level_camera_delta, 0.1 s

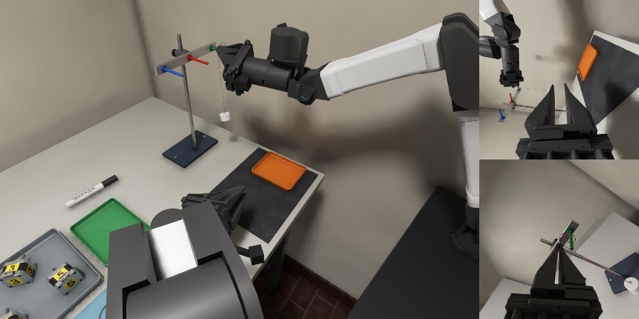R -45 234 652, -89 0 45, 17 93 34, 2. L 8 428 363, 44 3 90, 25 96 -15, 19. Camera 557, 0 67 74, 100 0 0

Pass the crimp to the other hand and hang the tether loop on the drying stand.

R497502502500500500498 L500500500500500500499
